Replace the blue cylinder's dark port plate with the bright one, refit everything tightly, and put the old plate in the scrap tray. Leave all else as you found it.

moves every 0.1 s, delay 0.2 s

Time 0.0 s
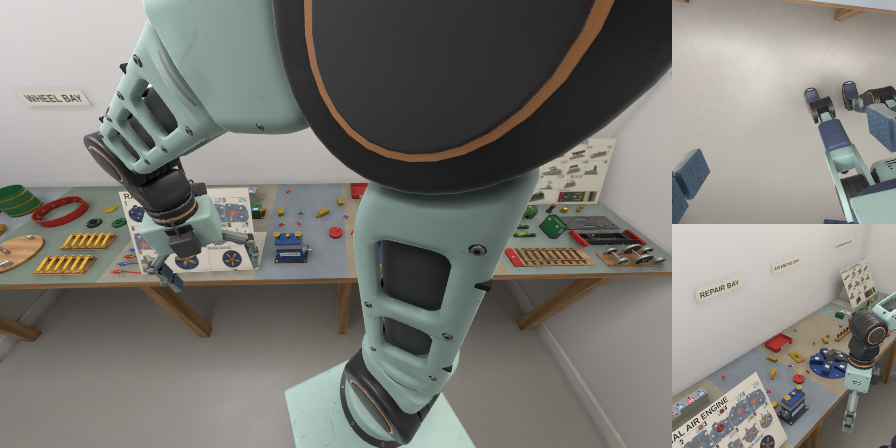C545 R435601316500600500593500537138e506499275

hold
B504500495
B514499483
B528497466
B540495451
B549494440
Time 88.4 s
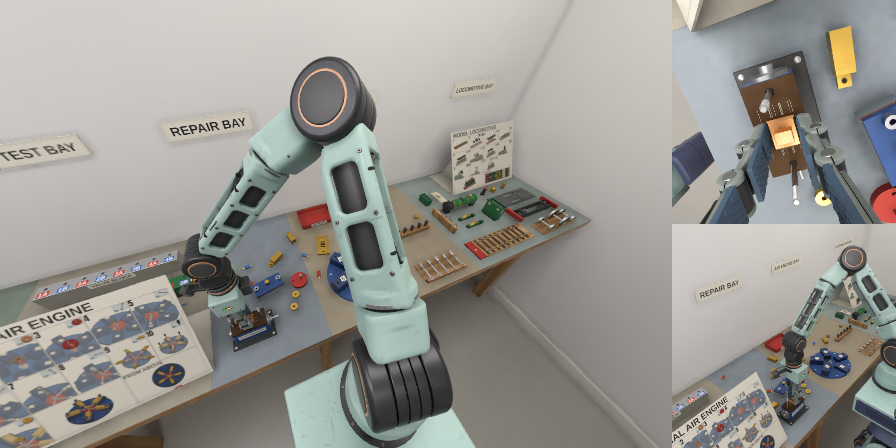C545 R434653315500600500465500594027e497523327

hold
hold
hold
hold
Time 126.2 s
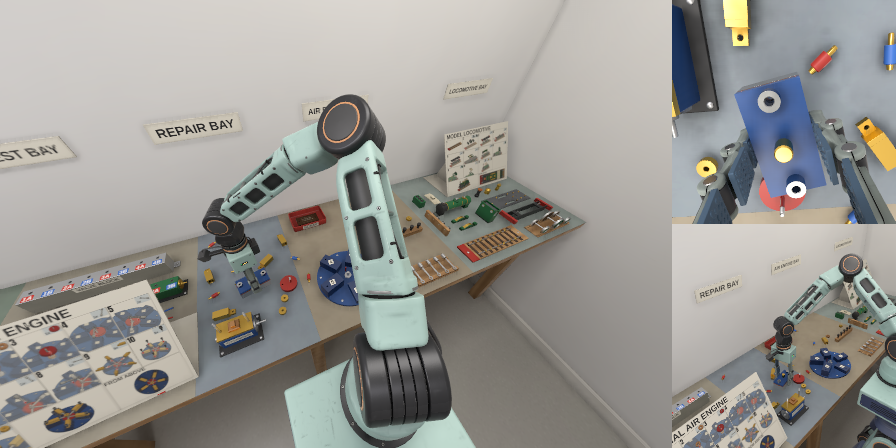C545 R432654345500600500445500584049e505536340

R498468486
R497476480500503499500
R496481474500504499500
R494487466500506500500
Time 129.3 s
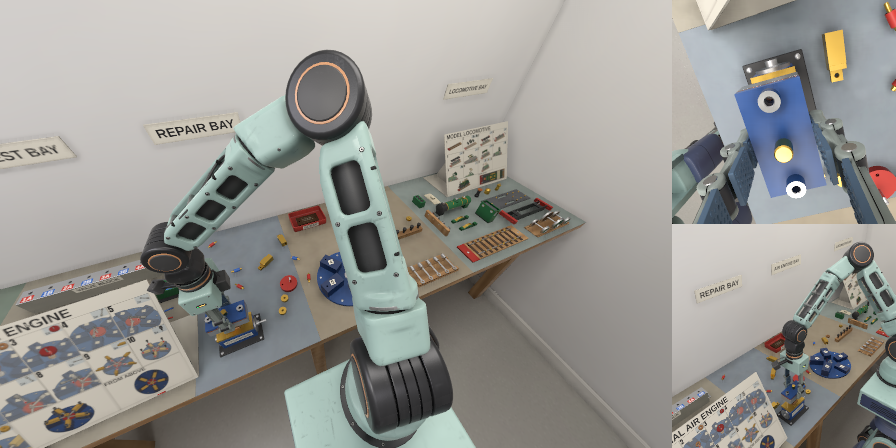C545 R426643312500600500463500593049e496521324

R501503500
R501503500
R500504500
R500504500
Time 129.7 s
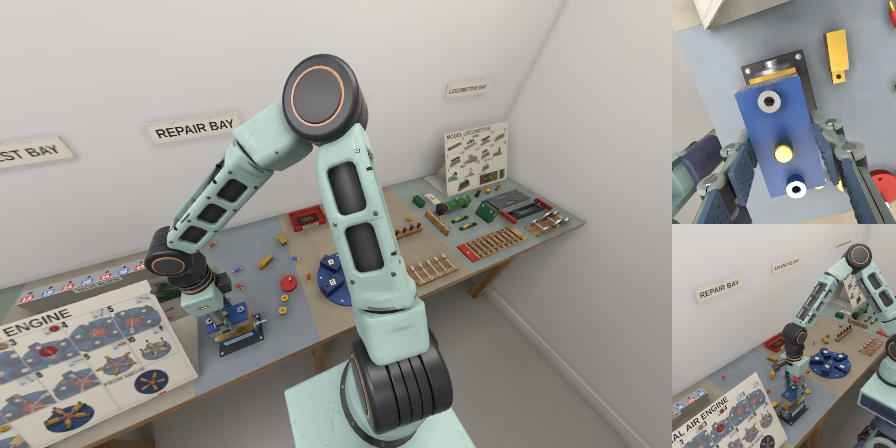C545 R426645311500600500463500593049e495522325

R500503500
R500503500
R500504500
R500504500
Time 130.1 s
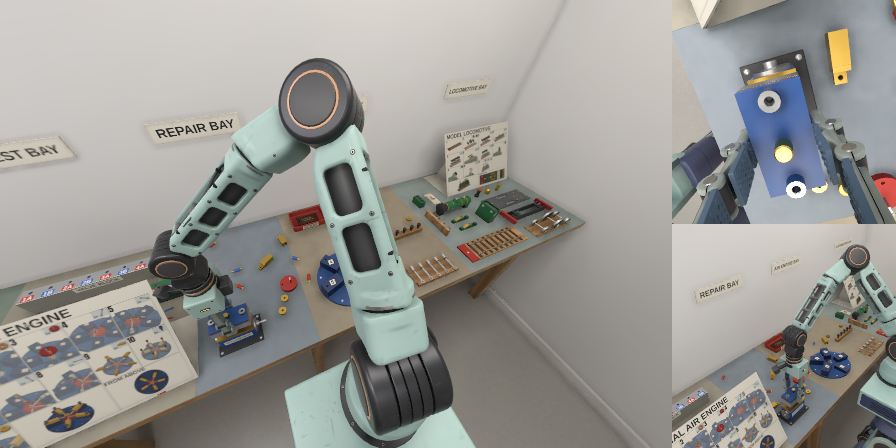C545 R426648311500600500463500593049e493523326

R501503500
R501503500
R500504500e499504504
R500504500
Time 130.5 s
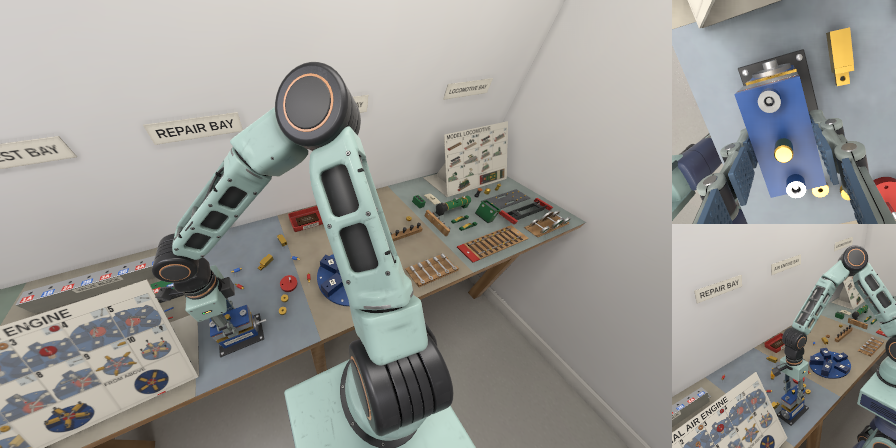C545 R426650311500600500463500593049e492524326

R500503501
R500503500
R500502500
hold
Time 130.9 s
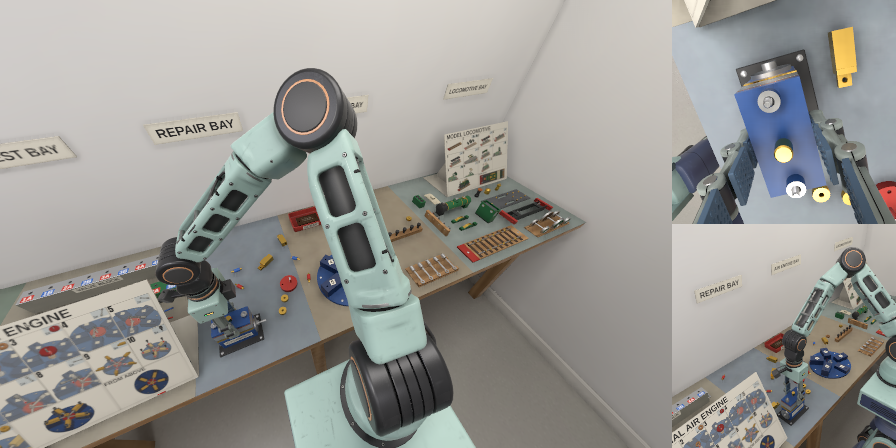C545 R426653312500600500463500593049e491526328

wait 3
R501501500500500500517
hold
hold
R500500500
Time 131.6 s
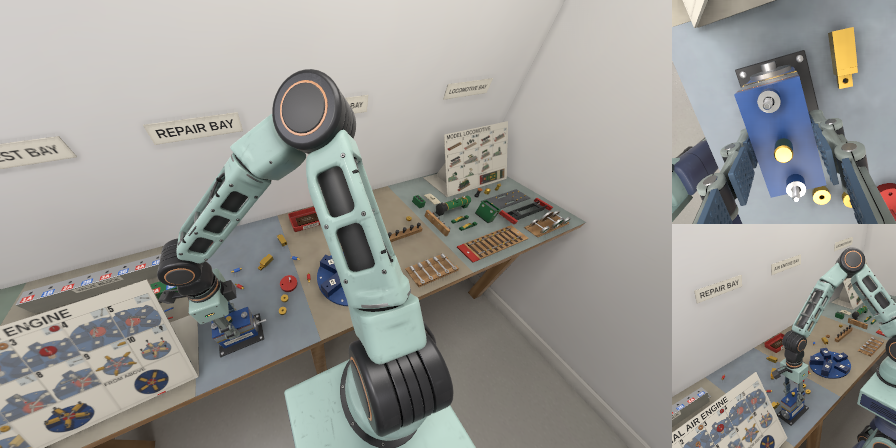C545 R426653312500600500463500593052e490526328

hold
hold
R500496500
R500488500
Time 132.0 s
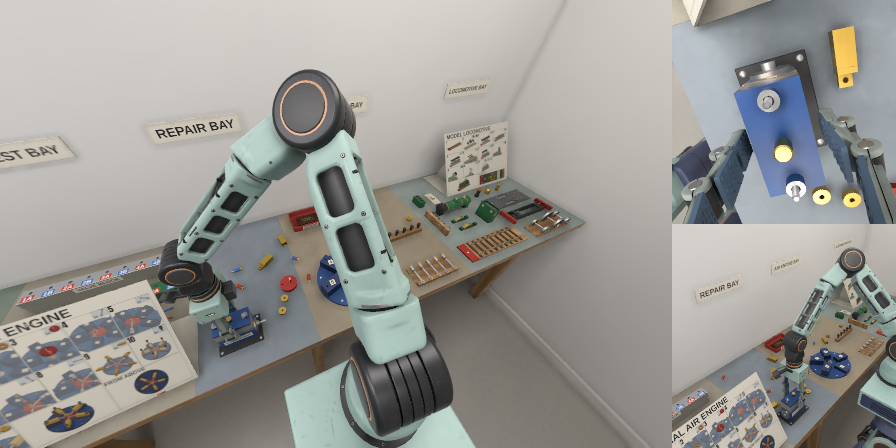C545 R426653312500600500463500593067e491526328

R500476500
R500462500
R504459504500495500500
R509467509500488500500e527491498
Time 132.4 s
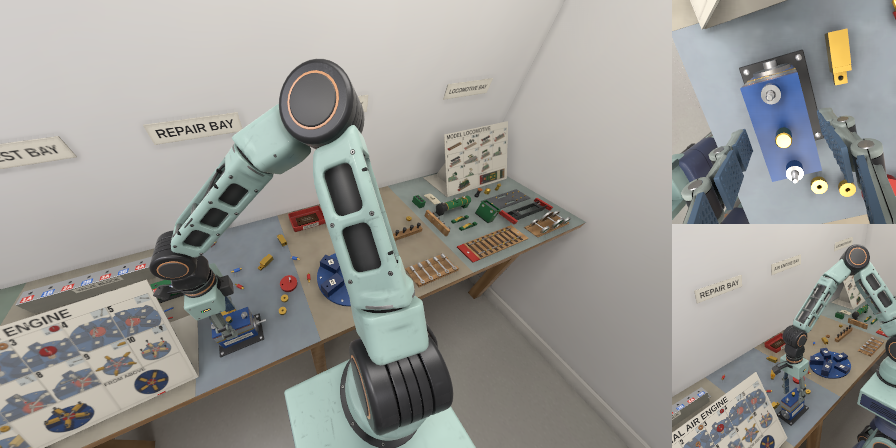C545 R426643312500600500463500593067e496521324

R518480517500477500471e530500508
R527492526500464499500e537508516
R534499533500455499500e543515521
R537500536500451500500e548520523
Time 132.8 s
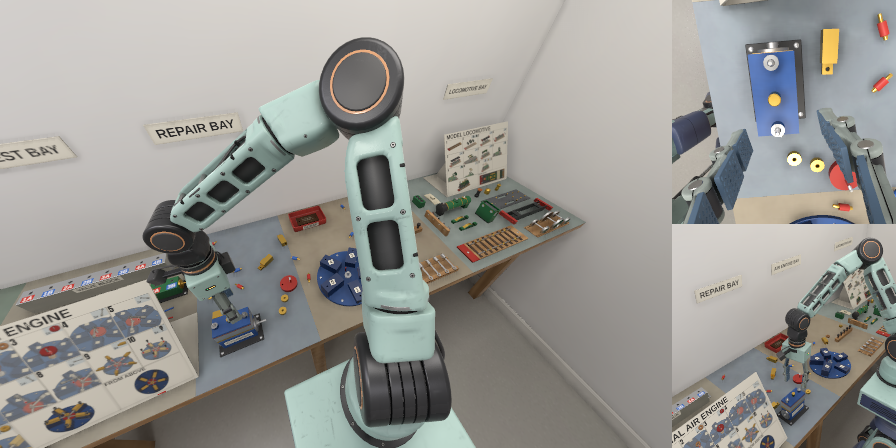C545 R432633317500600500440499580063e505519324

R536504534500452500500
R534511532500454500500
R527522526500463499500
R519535519501474499500
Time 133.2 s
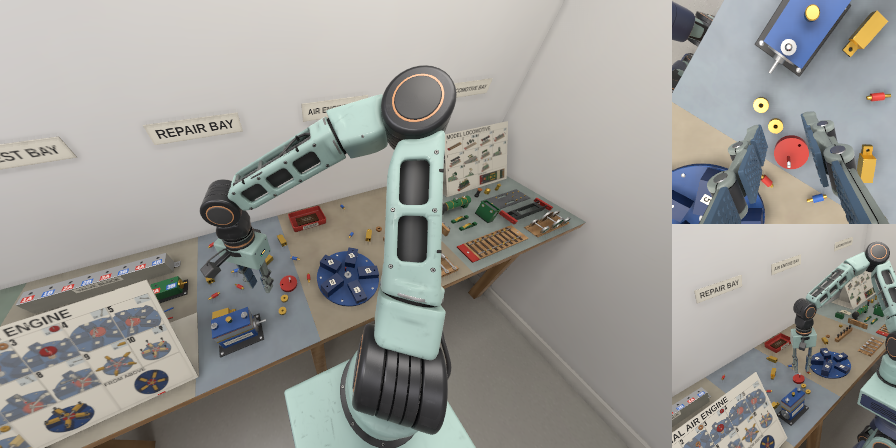C545 R449635333499600500401499513038e530530335

R510546511501485499500e500526519
R504551504500493500500e490527520
R501545500e486521515
R500531499e490515510
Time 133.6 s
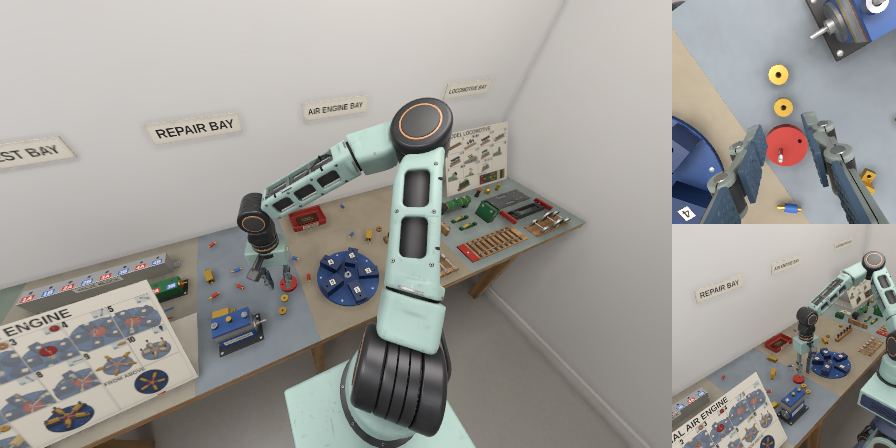C545 R455654338500600499401500486038e532541343

R499516500501501500500
R500506500
hold
hold
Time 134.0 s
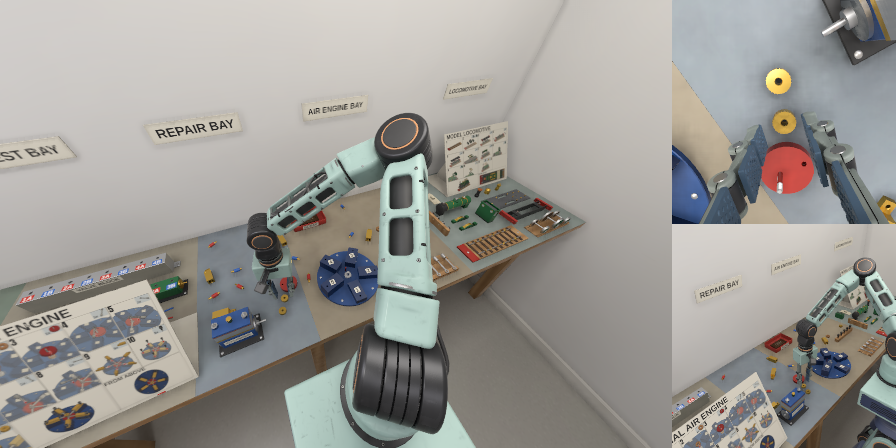C545 R455663338500600500401500487038e528546346

hold
R500506500
R500513500
R500514500
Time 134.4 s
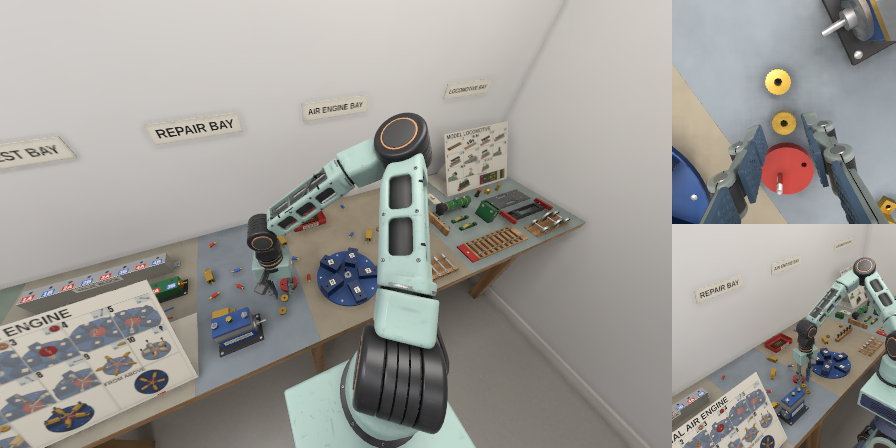C545 R455663338500600500401500487038e528546346

R500511500
R501506500
hold
hold
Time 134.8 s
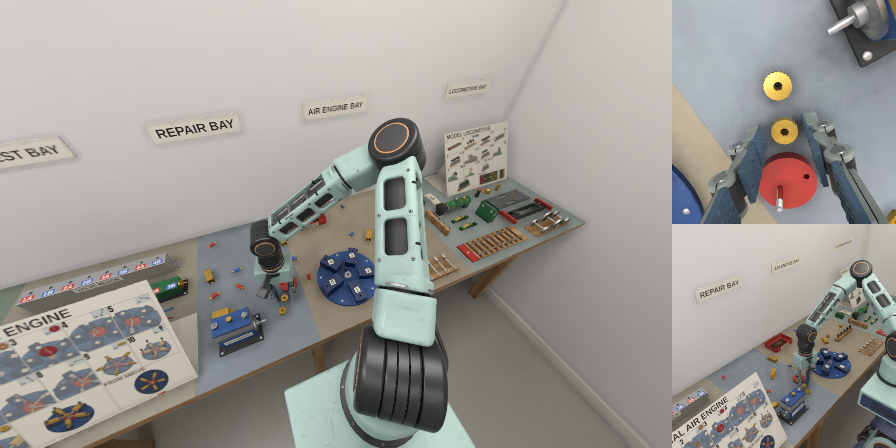C545 R455668338500600500401500487038e526549348

R500500500500500500480
hold
hold
hold
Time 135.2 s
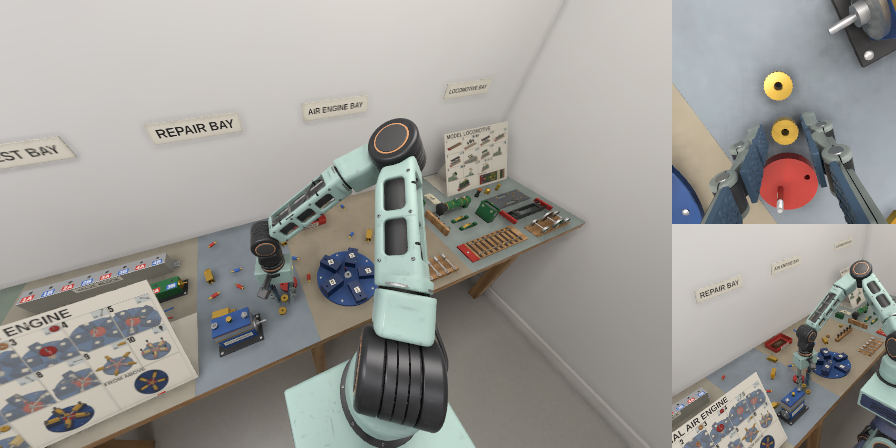C545 R455668338500600500401500487031e527548348

hold
hold
R500499500500500500492
hold
R500500500
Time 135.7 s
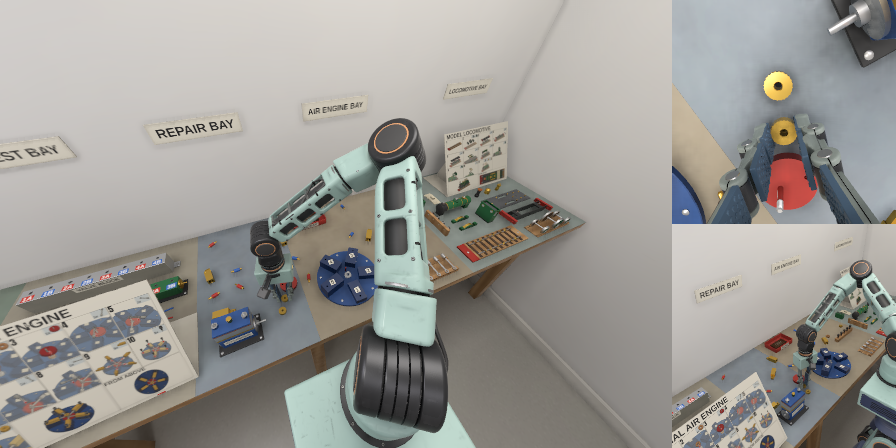C545 R455668338500600500401500487023e527548348

hold
hold
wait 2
R500491500
R500480500
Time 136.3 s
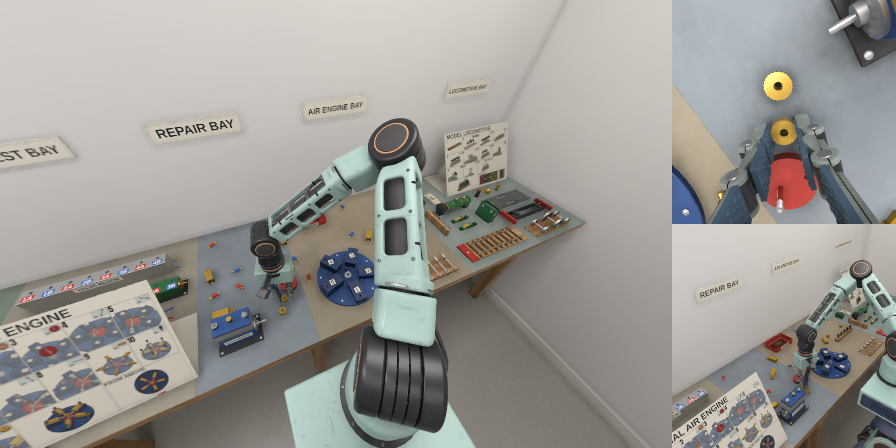C545 R455668338500600500401500487023e526548348

R500464500e513483489
R500450500500499500500e517477484
R499443498500496500500e516474481
R495443494500490500500e513479483
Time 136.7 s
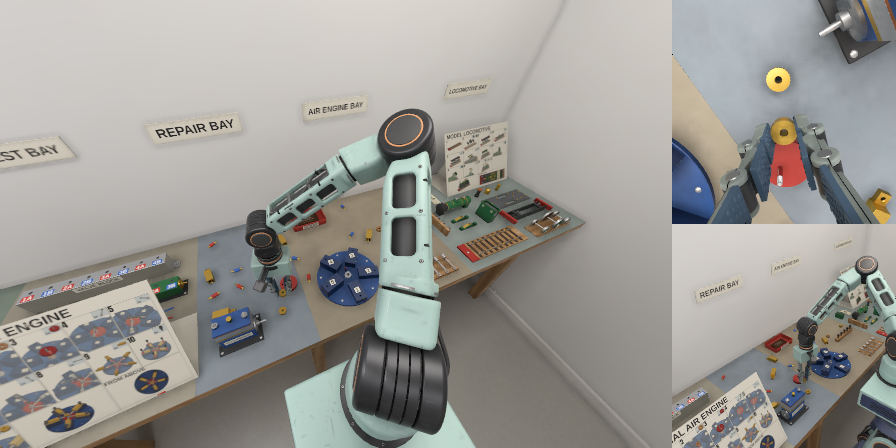C545 R455654338500600500401500486023e532541342

R489454487499475499500
R483467480499461499500
R479482475500452500500
R477492474500449500500e479517515
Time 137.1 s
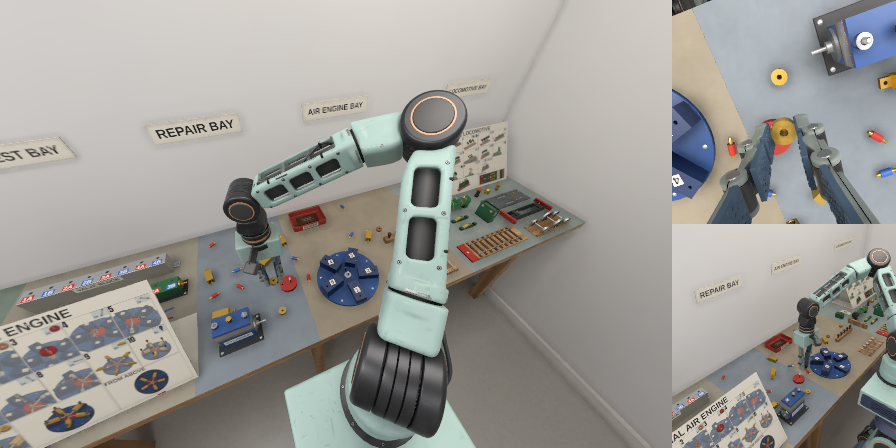C545 R452635334500600500408500461023e534535338

R477498474499449500500e475521517
R477500474499448500500e472521516
R479500475500451500500e472517512
R482501477500456501500e474516509
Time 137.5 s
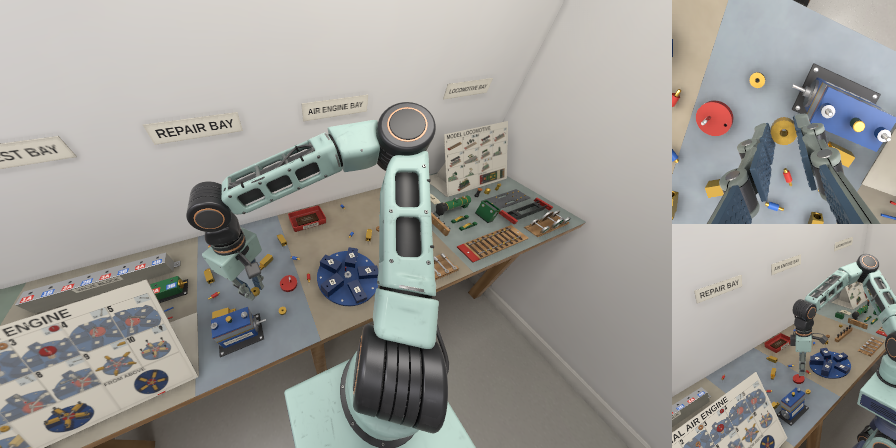C545 R442631323500600500461500408023e526541343

R488503485500471501500e483512506
R494504494499487501500
R498503498499495500500
R500501500500499500500
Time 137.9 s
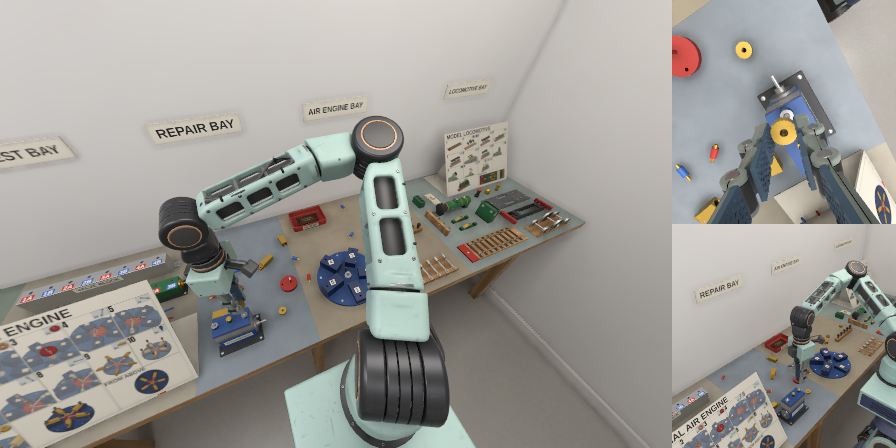C545 R435632315500600500515500401023e515548348

hold
hold
hold
hold
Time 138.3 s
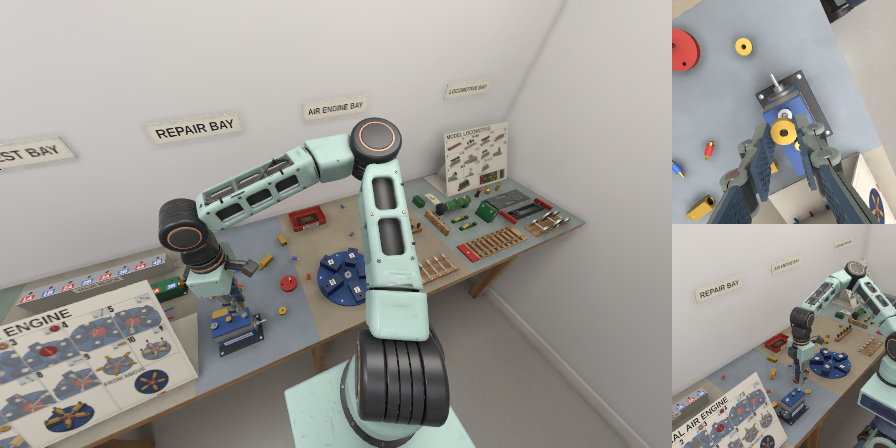C545 R435633315500600500516500401023e515548348

hold
R500501500
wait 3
R500501500
R500503500
R500504500
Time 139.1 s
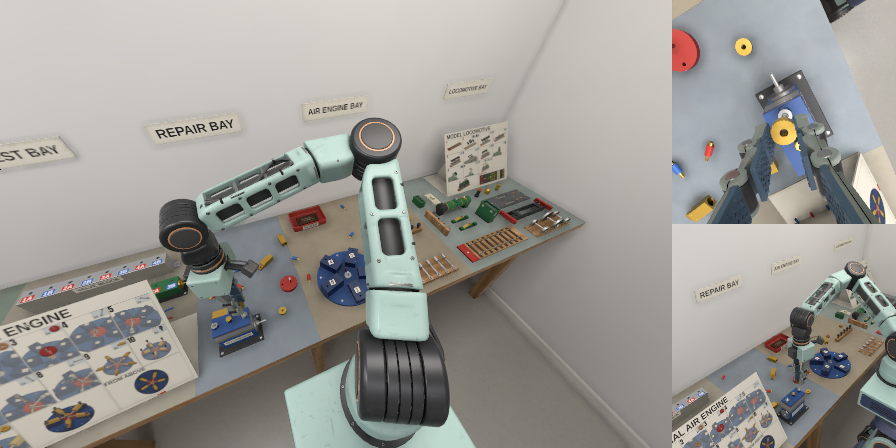C545 R435633315500600500516500401023e514548348

R500505500
R500505499
R499504499
R499504500
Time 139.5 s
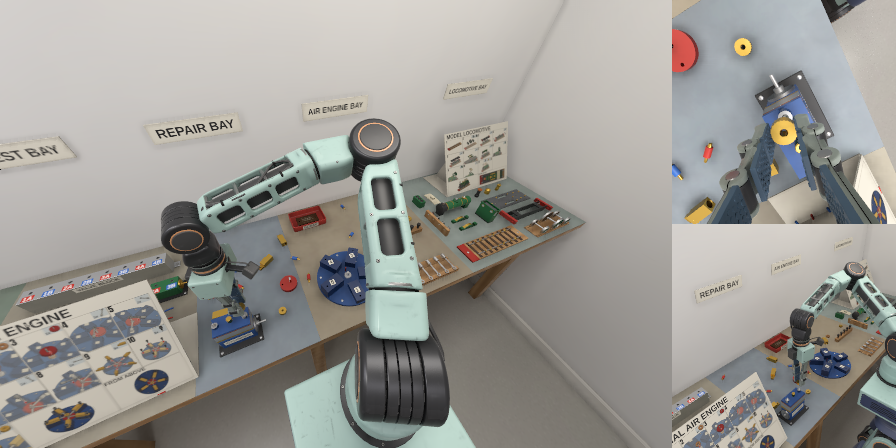C545 R435635315500600500516500401023e514549349

R500505500
R500505500
R500505500
R500505500
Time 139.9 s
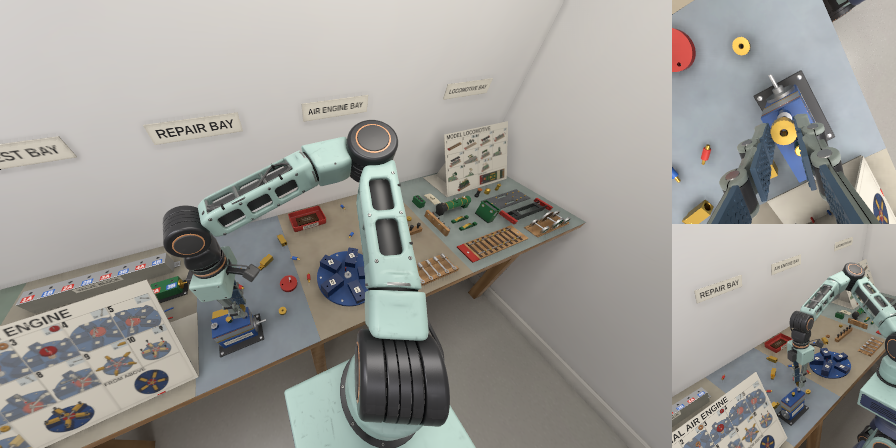C545 R434637315500600500516500401023e513550349

R500504500
R500504500
R500504500
R500504500
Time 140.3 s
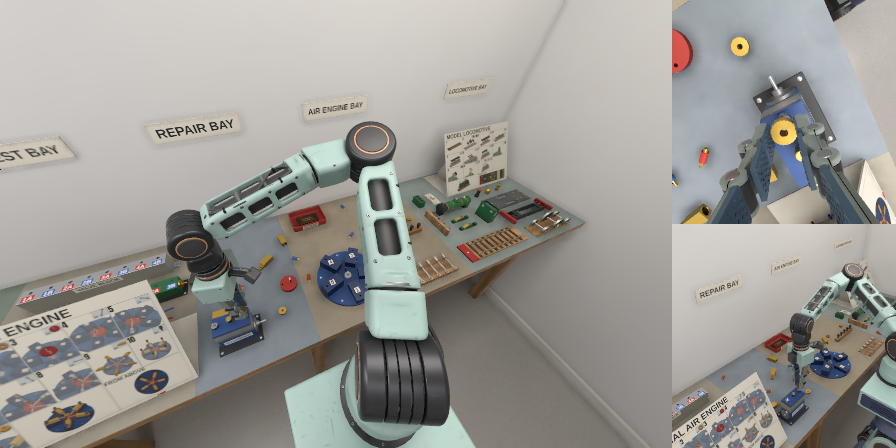C545 R434639315500600500516500401023e513550349

R500504500
R500503500
hold
hold
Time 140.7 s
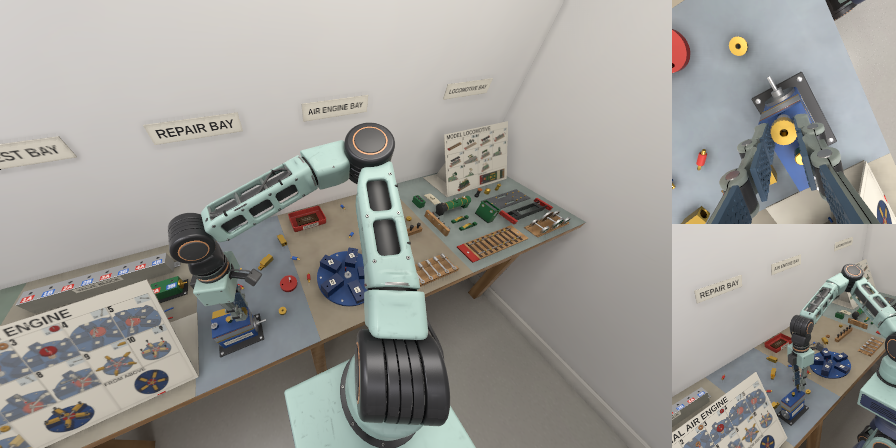C545 R434641315500600500516500401023e512551350

R500501501500504500500
R500501501500512500500
R500501501500524500500
R500501501500537500500
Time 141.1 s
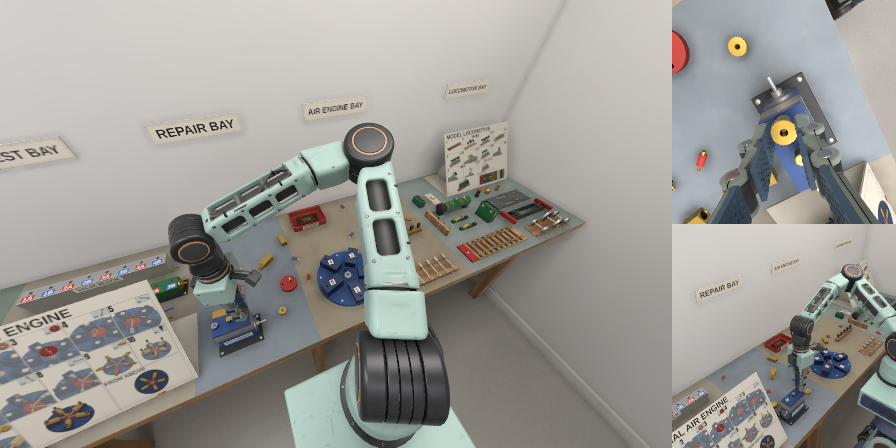C545 R434641315500600500511500401023e512550349

R500501501500545500500
R500502500500547499500
R500502500500547499500
R500501500500547500500
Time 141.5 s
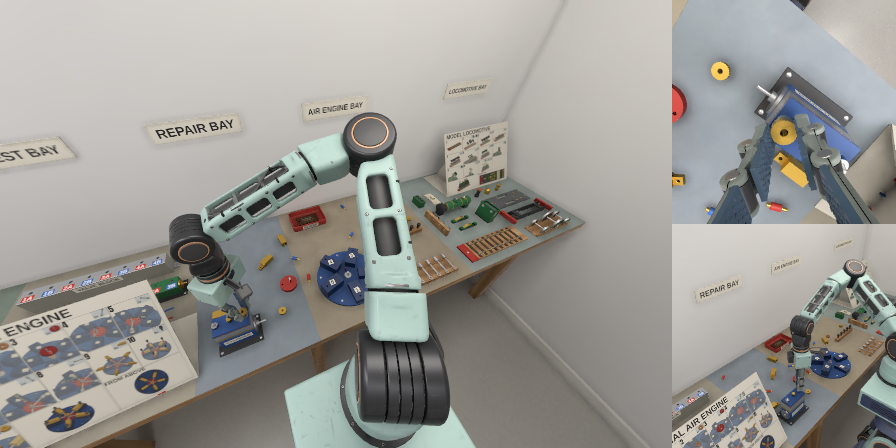C545 R434641315499600500465500406023e512545346

R500501500500547500500
R500502500500547500500
R500502500500548500500
R500501500500547499500
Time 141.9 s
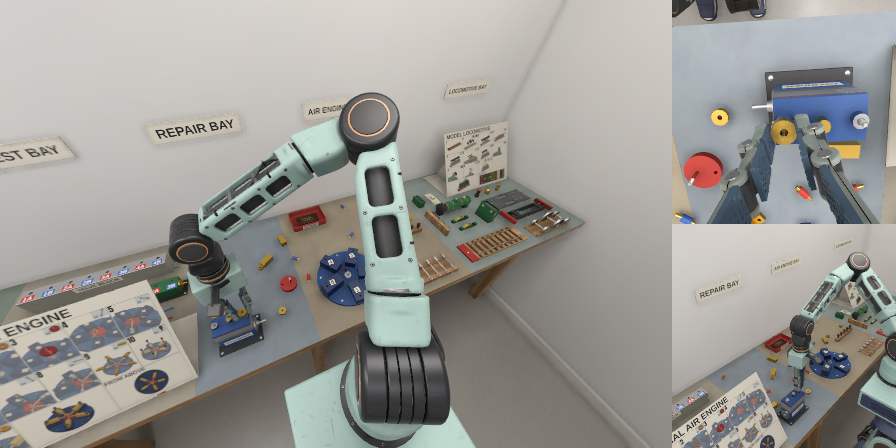C545 R434641315500600500412500452023e510535340

R500501500500547499500
R500502500500547500500
R500502500500547500500
R499502500500547499500
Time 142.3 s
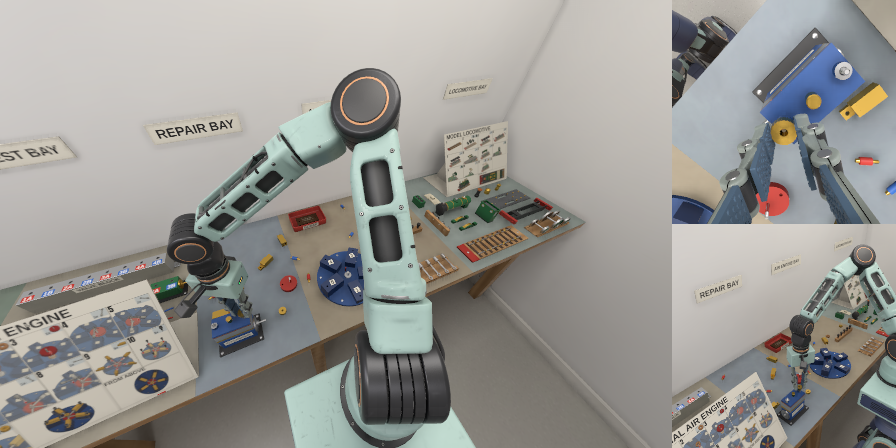C545 R434641315500600500405500530023e507524330

R499501500500547499500
R499501500500546500500
R499501500500547500500
R499501500500547499500
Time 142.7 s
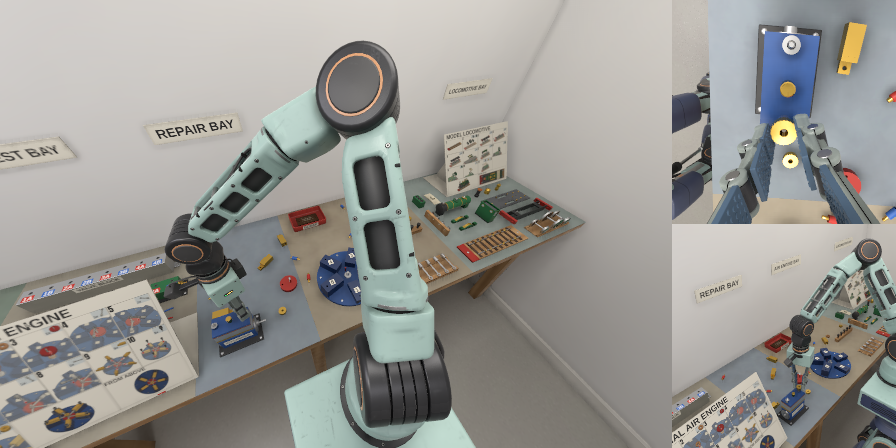C545 R434641315500600500447500585023e503517321

R499502500500546499500
R499501501500547500500
R499501501501547500500
R499501501501547500500
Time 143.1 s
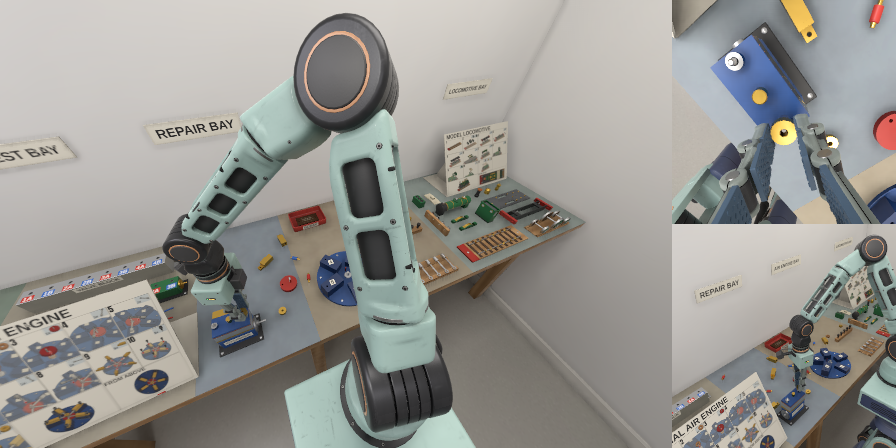C545 R434641315500600500515500599023e499512313

R499502501500547500500
R499501501500546500500
R499501501500547500500
R500501501501547500500
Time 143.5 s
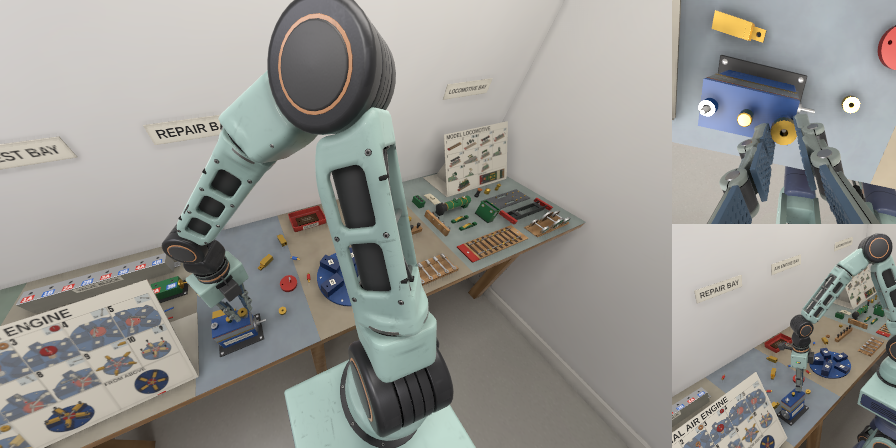C545 R434641315500600499576500565023e495509305

R500502501501547500500
R500502501500547500500
R500502501500547499500
R500501501500546499500
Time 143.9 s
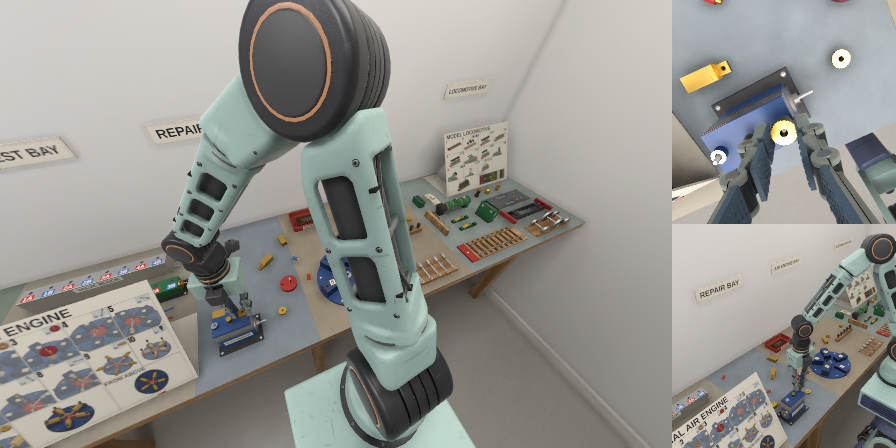C545 R434641315500600500600500500023e493507299

R500501501500535500500
R500501501500516500500
hold
hold
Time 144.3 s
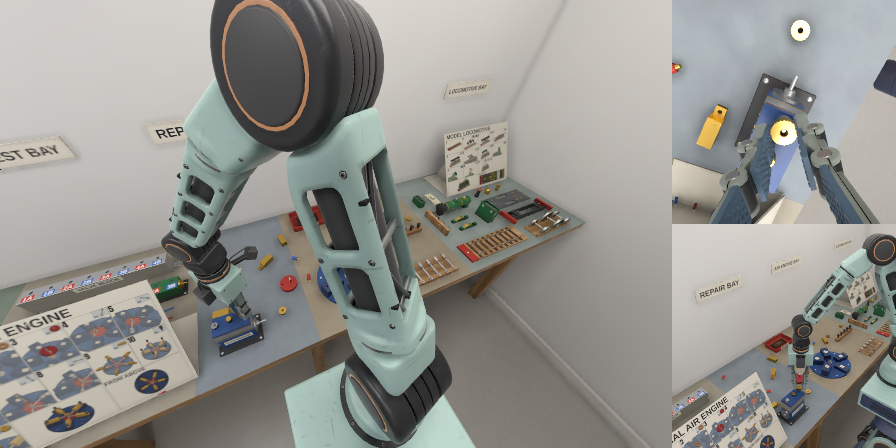C545 R435641315500600500585500448023e491506296

R500500501500491500510
R500500501501480500500
R500499501501465500500
R500499499500453500500
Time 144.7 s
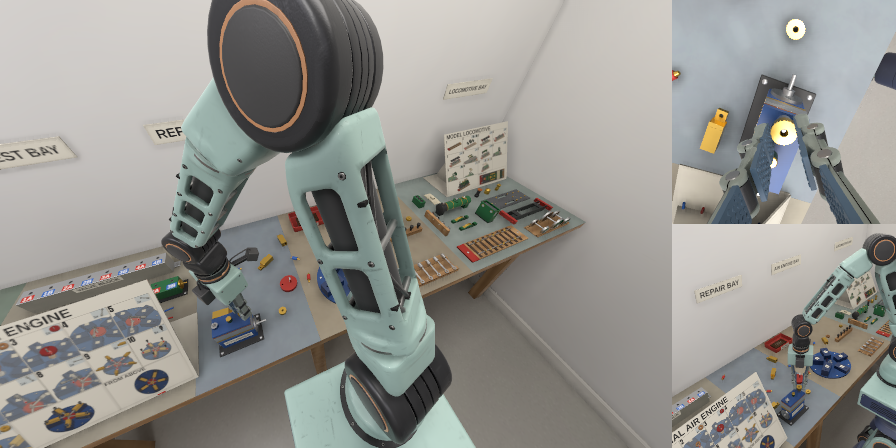C545 R435641315500600500588500452026e491506296

R500499499500447500500
R500500500500447500500
R500500500500447500500e507505516
R500500500500446500500
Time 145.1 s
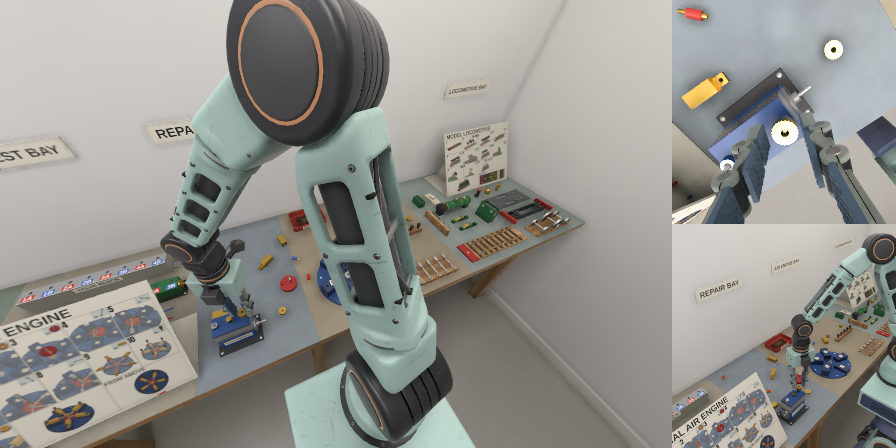C545 R434640315500600500599500511033e493507299

R500500500500447500500
R500500500500446500500
R500500500500447500500
R500500500500447500500e508509520
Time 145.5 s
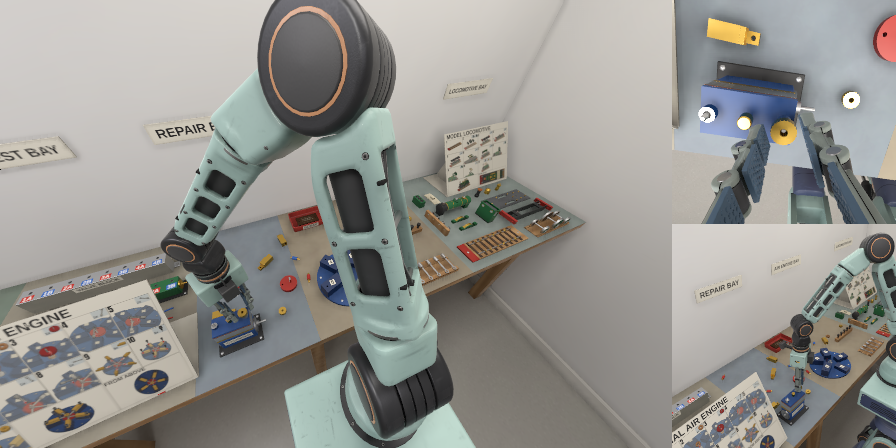C545 R434640315500600500553500585033e497509307

R500500500500447500500
R500500501500448500500
R500500500500447500500
R500500500500447500500e509514523
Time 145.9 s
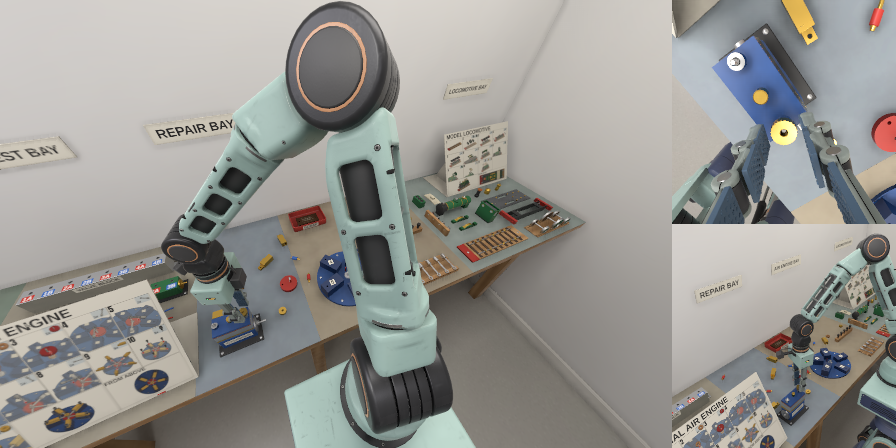C545 R434640315500600500475500597033e501513315

R500500500500446500500
R500501500500447500500
R500501499500448500500
R500500500500447500500e509520523
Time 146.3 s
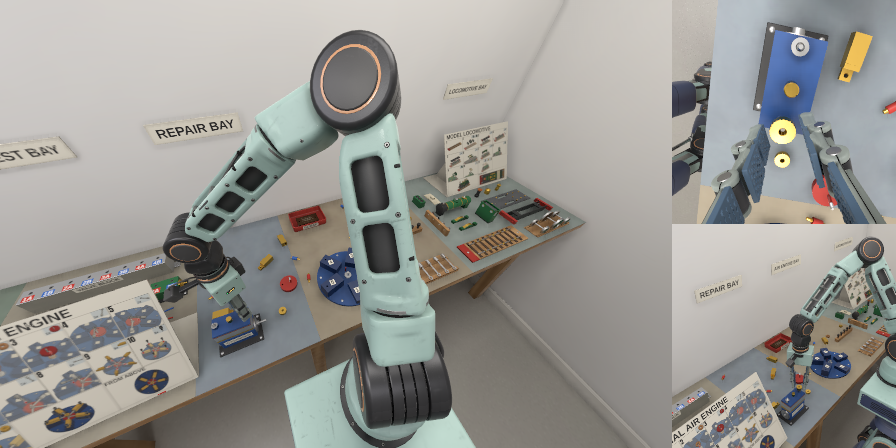C545 R434640315500600500413500549033e505519325

R500500500500447500500
R500500500500448500500
R500500500500447500500
R500500500500446500500
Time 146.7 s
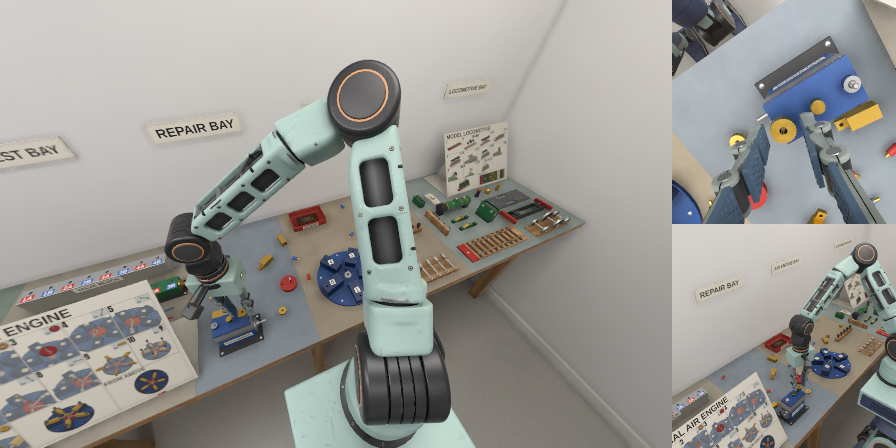C545 R434640315500600500404500472033e508528334

R500500500500448500500e506523519
R500500500499447500500
R500501500499446500500
R500502500500450500500
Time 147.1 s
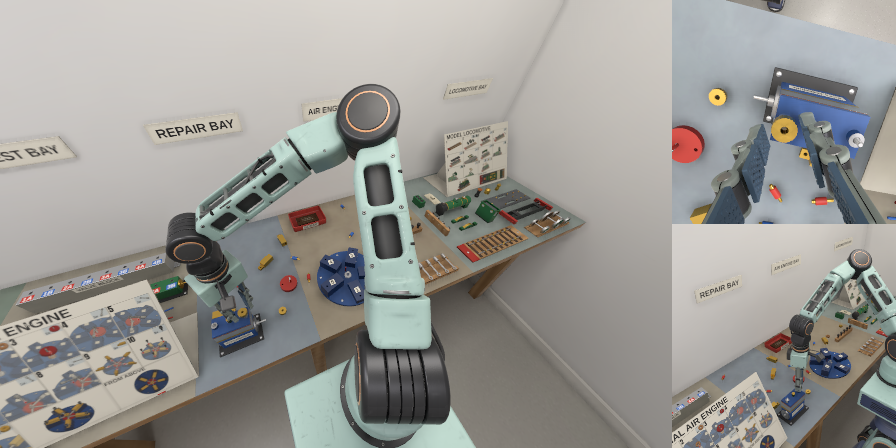C545 R434640315500600500454500411033e511538342

R500502499500466500500
R500502500500484500484
R500501500500503501500
R500500500500517500500e500495497
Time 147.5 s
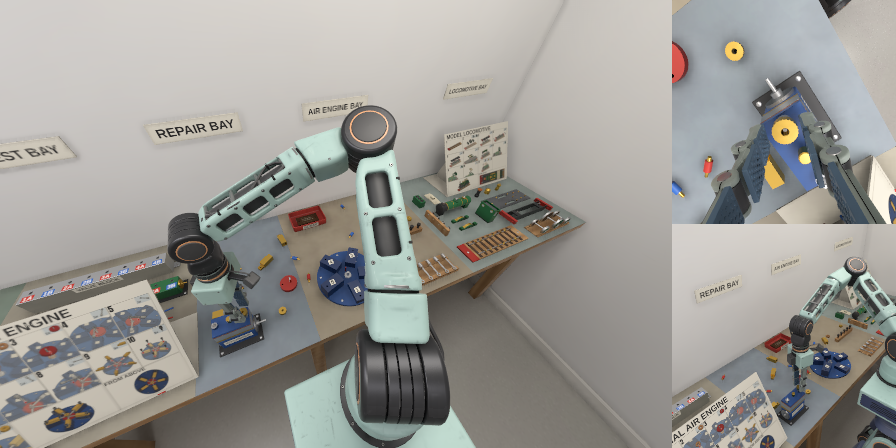C545 R434641315500600500513500401033e511543345

R500500501500534500500
R500500501500548500500
R500500501500553500492e496480486
R500500501500554499500
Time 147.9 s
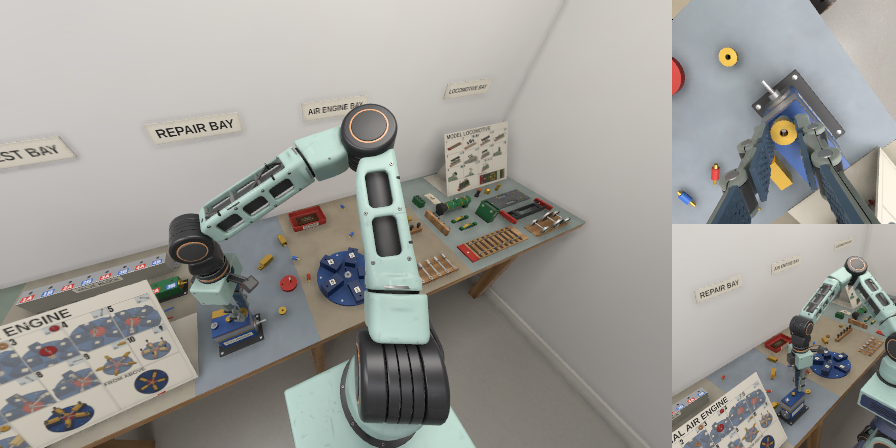C545 R434641315500600499478499402023e511538342

R500500501500554499500
R500500500501554500500e493479482
R500500500501554500500
R499500500500554499500
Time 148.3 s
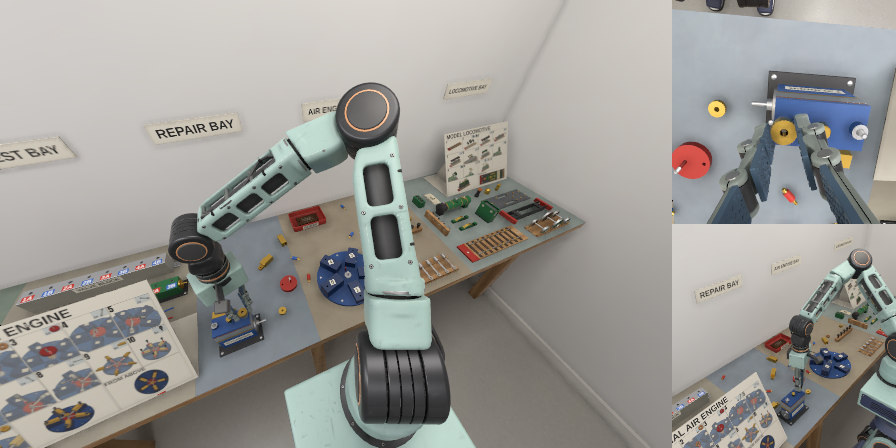C545 R434641315500600499414499449023e509529335

R499500500500554499500
R499500500500553500500
R499500500501554500500e491483478
R499500500501553499500
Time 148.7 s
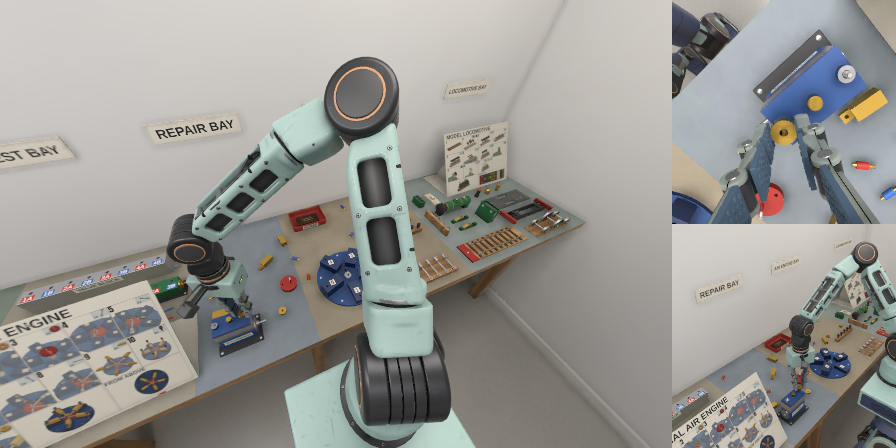C545 R434641315500600500404500528023e505520326

R499500500500554500500
R499500500500554500500
R499500500500554500500
R499500500500553500500
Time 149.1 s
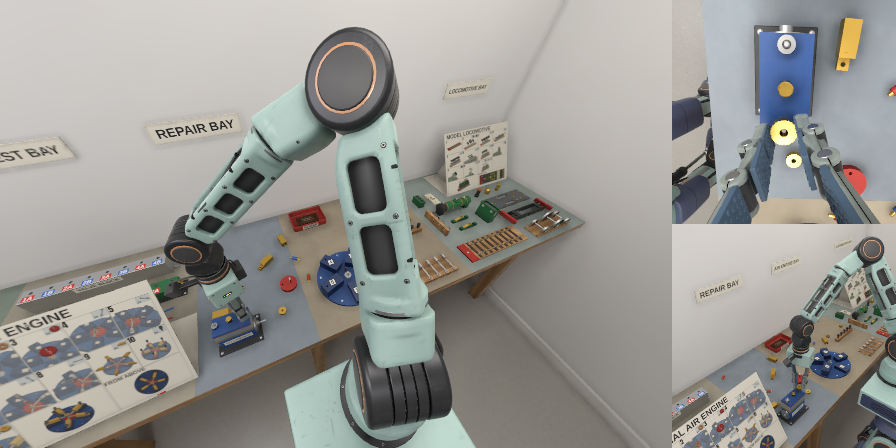C545 R435641315500600500445500584023e502515319

R499500501500553500500e492492483
R499500501500554500500
R499500501500554500500
R499500501500555500500
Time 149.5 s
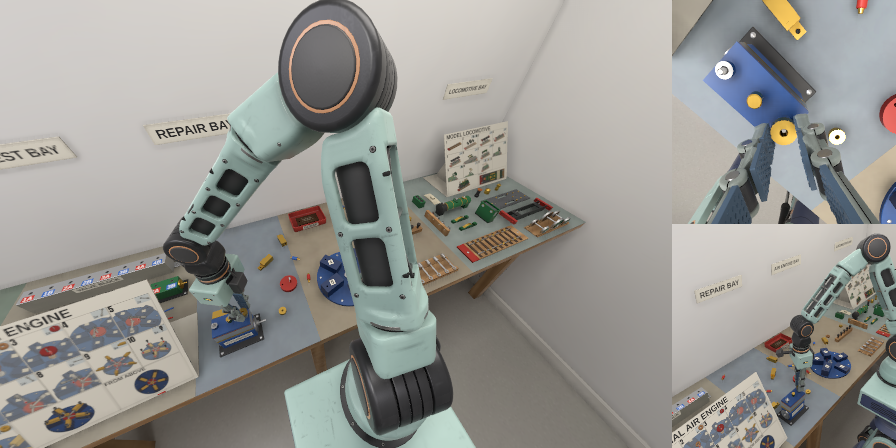C545 R435641315500600500533500595023e497510308

R499500501500553500500
R499500501500553499500e493497488
R499500501500554499500
R499500501501554500500
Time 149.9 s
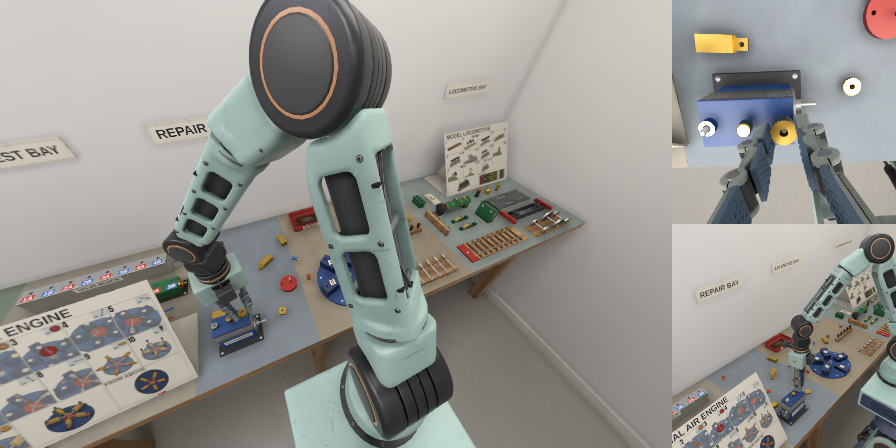C545 R435641315500600499591500541023e493508302

R500500501501554500500
R500500501500550500500
R499500501500531500500
hold
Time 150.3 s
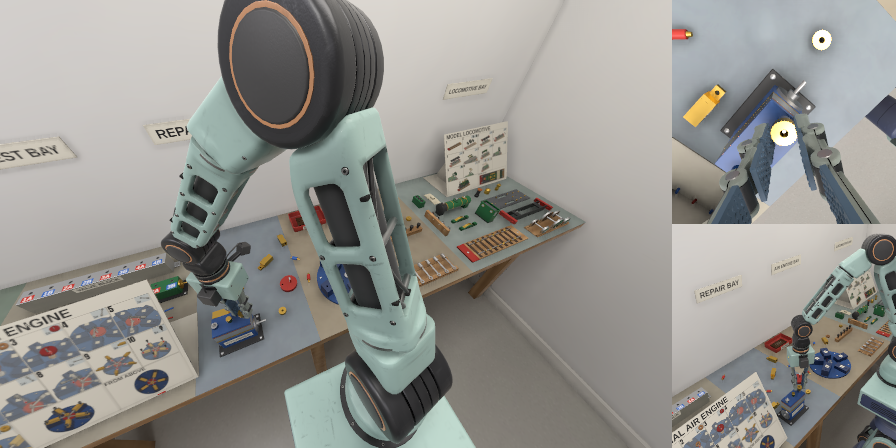C545 R435641315500600500596500471023e491507297

R499500501501501500500
hold
hold
R499500501500491500510
